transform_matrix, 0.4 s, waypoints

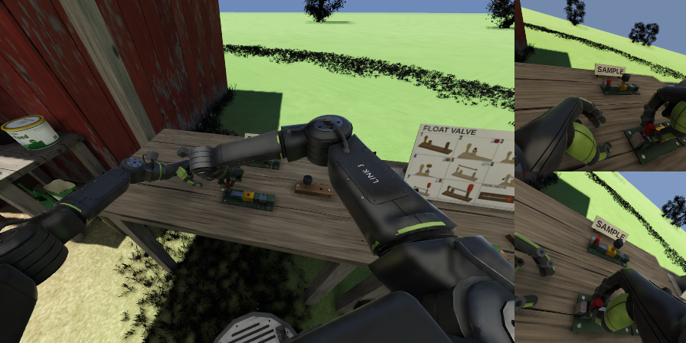R 544 -58 67, 3 5 -100, 67 -74 -2, 10, tips 16 32 124, 24 57 126, 6 56 125, -10 43 56, -22 42 51. L 613 32 57, -38 -67 -64, -87 49 -1, 34, tips 15 -22 124, 24 -72 126, 6 -72 126, -10 -41 66, -21 -40 60. Base. Head -18 43. Camera 101 -25 537, 69 -23 -68, -31 -95 0
right matrix: 0.740 0.672 0.033 0.544 0.670 -0.740 0.052 -0.058 0.060 -0.017 -0.998 0.067; gripper: 0.010; thumb: 0.016 0.032 0.124; index: 0.024 0.057 0.126; middle: 0.006 0.056 0.125; ring: -0.010 0.043 0.056; little: -0.022 0.042 0.051
left matrix: -0.321 -0.869 -0.377 0.613 -0.551 0.495 -0.672 0.032 0.771 -0.008 -0.637 0.057; gripper: 0.034; thumb: 0.015 -0.022 0.124; index: 0.024 -0.072 0.126; middle: 0.006 -0.072 0.126; ring: -0.010 -0.041 0.066; little: -0.021 -0.040 0.060
base: 0.000 0.000 0.000
head: -0.318 0.750

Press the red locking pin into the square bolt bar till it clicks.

right matrix: 0.741 0.672 0.019 0.544 0.671 -0.740 0.046 -0.059 0.045 -0.021 -0.999 0.060; gripper: 0.000; thumb: 0.016 0.045 0.120; index: 0.023 0.051 0.124; middle: 0.006 0.050 0.122; ring: -0.010 0.043 0.055
left matrix: -0.320 -0.869 -0.378 0.614 -0.552 0.495 -0.671 0.032 0.770 -0.007 -0.638 0.057; index: 0.024 -0.071 0.126
head: -0.317 0.750
